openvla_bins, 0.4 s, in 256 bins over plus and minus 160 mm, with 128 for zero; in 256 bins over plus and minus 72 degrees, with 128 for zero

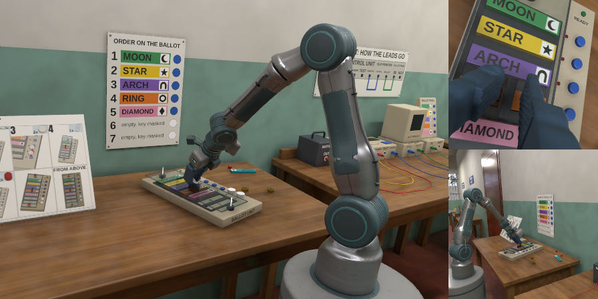R -99 91 1306, -39 61 69, 68 -32 66, 21. Base. Camera 551, 10 -95 -28

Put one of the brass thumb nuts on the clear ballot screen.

189 106 150 119 147 144 116 128 128 128
